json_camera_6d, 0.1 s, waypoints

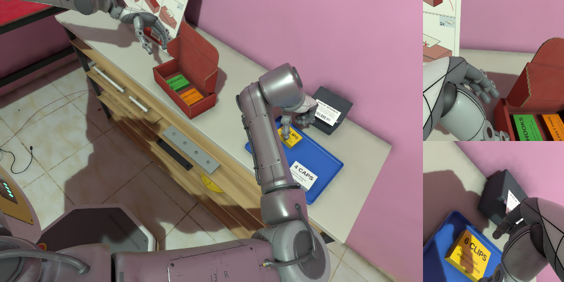R 251 -39 704, 11 72 69, 77 -50 40, 43, tips 12 10 134, 17 91 136, 7 47 80, -11 44 71. L -182 -323 792, 42 87 25, -69 49 -53, 53, tips 13 -16 134, 25 -86 135, 7 -86 135, -12 -86 131. Base. Camera 1372, 9 -53 -84
{"right": {"position": [0.251, -0.039, 0.704], "rotation": [-0.629, -0.481, 0.610, 0.769, -0.501, 0.398], "gripper": 0.043, "thumb": [0.012, 0.010, 0.134], "index": [0.017, 0.091, 0.136], "middle": [0.007, 0.047, 0.080], "ring": [-0.011, 0.044, 0.071]}, "left": {"position": [-0.182, -0.323, 0.792], "rotation": [0.587, -0.044, -0.809, -0.695, 0.486, -0.530], "gripper": 0.053, "thumb": [0.013, -0.016, 0.134], "index": [0.025, -0.086, 0.135], "middle": [0.007, -0.086, 0.135], "ring": [-0.012, -0.086, 0.131]}, "base": [0.000, 0.000, 0.000]}

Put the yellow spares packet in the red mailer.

{"right": {"position": [0.247, -0.020, 0.736], "rotation": [-0.638, -0.479, 0.603, 0.762, -0.507, 0.403], "gripper": 0.043, "thumb": [0.013, 0.010, 0.134], "index": [0.017, 0.091, 0.136], "middle": [0.007, 0.047, 0.080], "ring": [-0.010, 0.044, 0.070]}, "left": {"position": [-0.182, -0.323, 0.792], "rotation": [0.585, -0.040, -0.810, -0.696, 0.488, -0.527], "gripper": 0.053, "thumb": [0.013, -0.017, 0.134], "index": [0.025, -0.085, 0.135], "middle": [0.007, -0.086, 0.135], "ring": [-0.011, -0.086, 0.131]}, "base": [0.000, 0.000, 0.000]}
